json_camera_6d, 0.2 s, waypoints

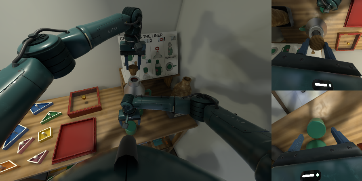R -34 202 632, 0 71 70, -100 5 -5, 94. L -13 -120 527, 0 72 70, -100 4 -3, 47. Base. Camera 679, 0 -71 -71
{"right": {"position": [-0.034, 0.202, 0.632], "rotation": [0.069, 0.698, -0.712, -0.998, 0.050, -0.048], "gripper": 0.094}, "left": {"position": [-0.013, -0.120, 0.527], "rotation": [0.051, 0.697, -0.715, -0.999, 0.037, -0.035], "gripper": 0.047}, "base": [0.000, 0.000, 0.000]}

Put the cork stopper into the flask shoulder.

{"right": {"position": [-0.035, 0.203, 0.633], "rotation": [0.070, 0.700, -0.710, -0.998, 0.049, -0.050], "gripper": 0.094}, "left": {"position": [-0.008, -0.107, 0.539], "rotation": [0.052, 0.699, -0.714, -0.999, 0.040, -0.033], "gripper": 0.035}, "base": [0.000, 0.000, 0.000]}
